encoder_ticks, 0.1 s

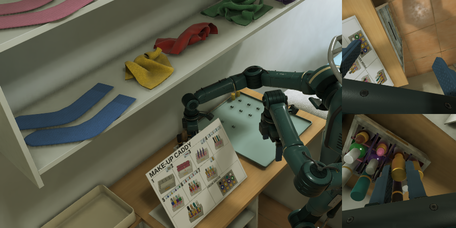R joints 78 48 -84 57 85 -83 19, 564 -418 106, 0 0 -100, 18 98 0, 21. L joints 101 9 -76 100 -76 104 -86, 351 -32 330, 0 0 -100, 0 100 0, 110. Torso joints 403. Base. Camera 799 1001 1362, -8 -79 -61, -98 19 -12
2933,2594,1091,2698,3015,1104,2267,21,3197,2151,1189,3187,1182,3228,1071,110,403,0,0,2048

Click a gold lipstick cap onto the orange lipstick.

2919,2588,1092,2688,3012,1119,2263,0,3197,2151,1189,3187,1182,3228,1071,110,403,0,0,2048
